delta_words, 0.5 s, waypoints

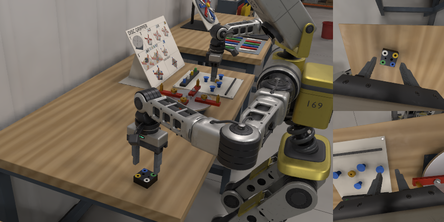R 245 570 1483, 0 100 0, -28 0 -96, 36. L -30 600 828, 0 100 0, -83 0 56, 65. Base. Camera 662, 2 45 89, 100 -5 0

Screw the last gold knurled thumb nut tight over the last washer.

R right 35 down 16 away 112 ccw 41 L away 1 B500500500
